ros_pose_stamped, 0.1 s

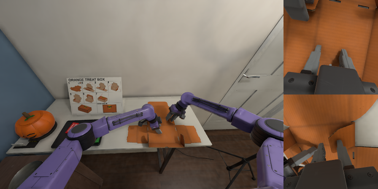R 557 -228 48, -3 38 -93, -5 -93 -37, 30. L 498 -142 19, -2 -43 -90, -100 6 0, 45. Base. Camera 132 -3 648, 77 -3 -64, -4 -100 0
right_pose: {position: {x: 0.5574, y: -0.2277, z: 0.0476}, orientation: {x: -0.981, y: 0.023, z: 0.018, w: 0.191}}
right_gripper: {position: 0.0297}
left_pose: {position: {x: 0.4979, y: -0.1423, z: 0.0194}, orientation: {x: 0.670, y: -0.709, z: 0.152, w: 0.160}}
left_gripper: {position: 0.0448}
base: {forward: 0.0000, left: 0.0000, turn_left: 0.000}

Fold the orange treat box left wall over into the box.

right_pose: {position: {x: 0.5599, y: -0.2189, z: 0.0309}, orientation: {x: -0.981, y: 0.023, z: 0.018, w: 0.192}}
left_pose: {position: {x: 0.4981, y: -0.1419, z: 0.0076}, orientation: {x: 0.669, y: -0.711, z: 0.147, w: 0.160}}
left_gripper: {position: 0.0452}
